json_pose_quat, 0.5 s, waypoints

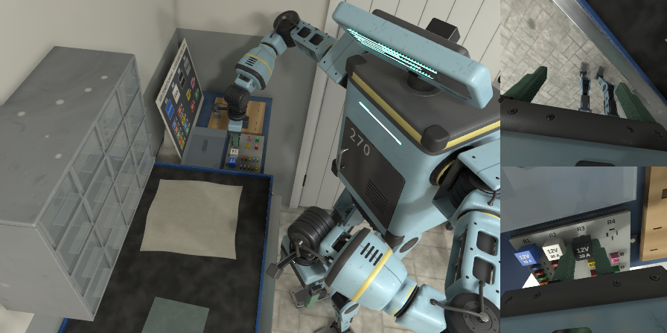R 280 -475 56, 0 1 -100, -51 -86 0, 27. L 415 208 251, 0 0 -100, 0 -100 0, 110. Base. Camera 727 544 1098, -31 -61 -73, -91 41 5
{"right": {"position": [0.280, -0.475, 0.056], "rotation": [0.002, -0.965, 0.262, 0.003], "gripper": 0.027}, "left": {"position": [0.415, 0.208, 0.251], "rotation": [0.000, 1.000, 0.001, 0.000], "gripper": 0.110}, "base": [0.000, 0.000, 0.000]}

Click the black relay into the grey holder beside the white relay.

{"right": {"position": [0.280, -0.474, 0.044], "gripper": 0.000}}
